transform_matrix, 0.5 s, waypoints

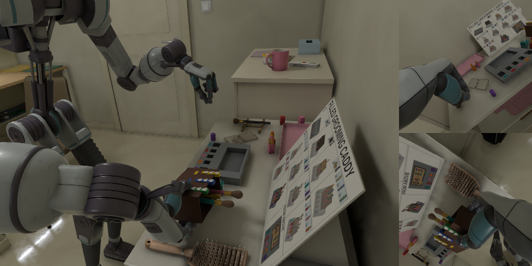R 643 -318 90, 5 97 -25, 11 -25 -96, 64, tips 22 16 153, 30 100 155, 6 100 154. L 533 249 153, 22 -4 -97, -96 17 -23, 0, tips 21 -48 153, 25 -65 155, 9 -54 86. Base. Camera 864 -794 528, -31 84 -44, 95 31 -7
right matrix: 0.993 0.112 0.047 0.643 -0.017 -0.253 0.967 -0.318 0.121 -0.961 -0.249 0.090; gripper: 0.064; thumb: 0.022 0.016 0.153; index: 0.030 0.100 0.155; middle: 0.006 0.100 0.154
left matrix: -0.179 -0.958 0.224 0.533 -0.984 0.174 -0.039 0.249 -0.002 -0.228 -0.974 0.153; gripper: 0.000; thumb: 0.021 -0.048 0.153; index: 0.025 -0.065 0.155; middle: 0.009 -0.054 0.086
base: 0.000 0.000 0.000

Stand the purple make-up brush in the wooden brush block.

right matrix: 0.998 0.056 -0.006 0.644 0.020 -0.246 0.969 -0.317 0.053 -0.968 -0.247 0.091; gripper: 0.050; thumb: 0.026 0.053 0.145; index: 0.029 0.076 0.150; middle: 0.006 0.089 0.151
left matrix: -0.179 -0.958 0.224 0.533 -0.984 0.174 -0.039 0.249 -0.002 -0.228 -0.974 0.154; thumb: 0.022 -0.052 0.152; index: 0.026 -0.062 0.154
